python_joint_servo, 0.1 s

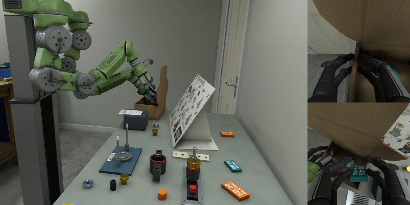R joints -44 -17 83 62 26 -125 161, 489 89 182, 52 9 -85, 16 -99 0, 33, tips 18 -25 147, 18 24 146, -18 25 146, -18 -25 147. L joints 16 -31 44 102 44 -83 89, 538 242 66, 75 -13 -65, -17 -98 -1, 7, tips 18 5 146, 18 -18 146, -18 -20 146, -18 5 145. Torso joints 705. Base. Camera 474 -1178 432, 3 97 -26, 100 -2 3
right.servo_j([-0.762, -0.294, 1.446, 1.087, 0.457, -2.180, 2.805])
right.gripper.move(0.033)
right.move_thumb(0.018, -0.025, 0.147)
right.move_index(0.018, 0.024, 0.146)
right.move_middle(-0.018, 0.025, 0.146)
right.move_ring(-0.018, -0.025, 0.147)
left.servo_j([0.277, -0.537, 0.768, 1.783, 0.772, -1.442, 1.547])
left.gripper.move(0.007)
left.move_thumb(0.018, 0.005, 0.146)
left.move_index(0.018, -0.018, 0.146)
left.move_middle(-0.018, -0.020, 0.146)
left.move_ring(-0.018, 0.005, 0.145)
torso.move(0.705)
base.move(0.000, 0.000, 0.000)

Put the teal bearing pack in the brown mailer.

right.move_index(0.018, 0.025, 0.147)
right.move_middle(-0.018, 0.006, 0.140)
right.move_ring(-0.018, -0.007, 0.141)
left.servo_j([0.270, -0.544, 0.768, 1.791, 0.769, -1.440, 1.553])
left.gripper.move(0.000)
left.move_thumb(0.018, -0.002, 0.143)
left.move_index(0.018, -0.009, 0.143)
left.move_middle(-0.018, -0.008, 0.142)
left.move_ring(-0.018, -0.004, 0.142)
